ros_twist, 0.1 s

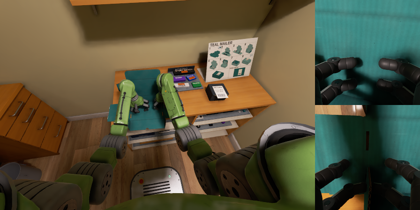R 553 -109 788, 5 3 -100, 1 100 3, 56, tips 18 -36 147, 18 36 147, -18 7 134, -18 -8 134. L 557 35 765, 0 -22 -97, 0 97 -22, 30, tips 18 23 130, 18 -23 130, -18 -23 131, -18 22 131. Base. Camera 98 -11 1473, 56 -8 -82, -15 -99 0

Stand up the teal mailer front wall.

right_twist: {linear: {x: 0.000, y: 0.000, z: 0.000}, angular: {x: 0.00, y: 0.00, z: 0.00}}
right_gripper: {position: 0.057}
right_thumb: {thumb_x: 0.000, thumb_y: 0.000, thumb_z: 0.000}
right_index: {index_x: 0.000, index_y: 0.000, index_z: 0.000}
right_middle: {middle_x: 0.000, middle_y: 0.000, middle_z: 0.000}
right_ring: {ring_x: 0.000, ring_y: 0.000, ring_z: 0.000}
left_twist: {linear: {x: -0.003, y: 0.000, z: 0.002}, angular: {x: 0.00, y: 0.00, z: 0.00}}
left_gripper: {position: 0.038}
left_thumb: {thumb_x: 0.000, thumb_y: 0.000, thumb_z: 0.000}
left_index: {index_x: 0.000, index_y: 0.000, index_z: 0.000}
left_middle: {middle_x: 0.000, middle_y: 0.000, middle_z: 0.000}
left_ring: {ring_x: 0.000, ring_y: 0.000, ring_z: 0.000}
cmd_vel: {linear: {x: 0.000, y: 0.000}, angular: {z: 0.00}}
